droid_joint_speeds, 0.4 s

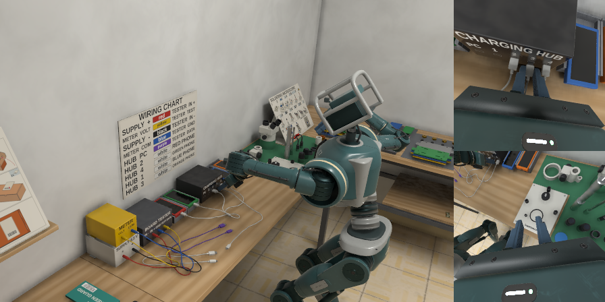R joints 116 119 -82 130 -64 82 -20, 292 -390 259, 54 39 -74, 59 -81 -1, 26. L joints 97 17 -120 96 -134 61 100, 571 51 41, 67 0 -75, -1 -100 -1, 16. Torso joints 295. Base. Camera -372 1606 1087, 46 -78 -43, -85 -53 4

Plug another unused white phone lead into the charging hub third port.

[0.00, 0.00, 0.00, 0.00, 0.00, 0.00, 0.00, 0.76, -0.02, -0.01, 0.00, -0.06, -0.02, -0.05, -0.04, 1.00, 0.000, 0.000, 0.000, 0.000]
